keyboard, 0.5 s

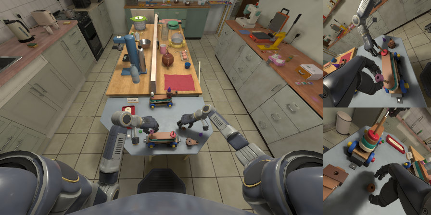R 174 751 354, -1 100 -1, -100 -1 6, 52, tips 14 13 124, 24 80 125, 6 80 126, -10 41 66, -21 39 60. L -62 616 260, 0 100 0, -93 0 -37, 19, tips 15 -30 124, 24 -64 125, 7 -64 125, -10 -41 57, -22 -42 51. Base. Head 0 54. Camera 794, 0 81 58, 100 0 0

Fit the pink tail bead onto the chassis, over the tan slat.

R> f6 L> x15 ring 0 -2 -1
